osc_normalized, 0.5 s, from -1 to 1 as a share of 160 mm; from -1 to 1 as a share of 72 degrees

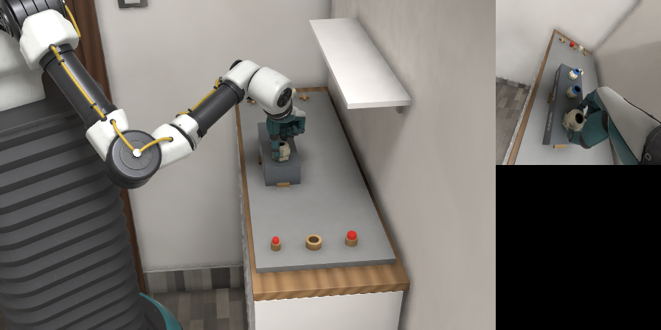R 455 -365 98, 0 -1 -100, 82 58 -1, 25, tips 15 19 124, 15 74 125, 7 43 74, -10 40 66, -21 39 59. Base. Camera -264 -1285 796, 47 70 -54, 81 -58 -3

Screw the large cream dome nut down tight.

[0.000, 0.000, 0.002, -0.003, -0.003, 0.090, 0.87, 0.005, 0.068, -0.011, 0.009, -0.073, -0.011, 0.000, -0.002, -0.010, 0.000, -0.003, -0.008, 0.002, 0.000, -0.009, 0.000, 0.000, 0.000]
